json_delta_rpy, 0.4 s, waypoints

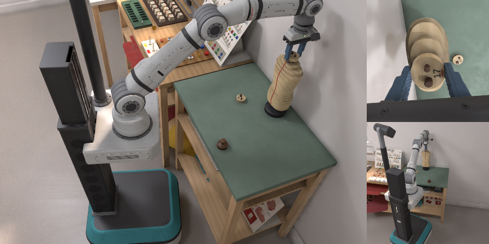R 722 143 325, 0 0 -100, -96 -29 0, 47. Base. Camera 183 -897 1156, 6 65 -76, 100 -8 1

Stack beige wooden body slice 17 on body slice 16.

{"arm": {"position": {"x": 0.0, "y": 0.0, "z": -16.0}, "rotation": {"roll": 0.1, "pitch": 0.1, "yaw": -0.3}, "grip": 0.33}, "base": {"forward": 0.4, "left": 0.0, "turn_left": 0.1}}
